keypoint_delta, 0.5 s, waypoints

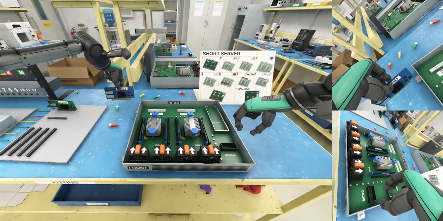R 266 300 285, 0 100 -1, -76 1 64, 22, tips 15 28 125, 24 66 125, 6 66 126, -10 40 66, -21 39 59. L -214 269 510, -2 100 -1, -3 -1 -100, 0, tips 15 -41 123, 21 -53 126, 2 -50 124, -10 -43 56, -22 -42 51. Base. Camera 431, 0 62 79, 100 0 0

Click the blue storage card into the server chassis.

R499500499505500498498500504t500500500i501500501m501501500r500500499l499500500 L641509516500499499501499499t501474487i498518491m504507495r500500500l501501500 B500500500
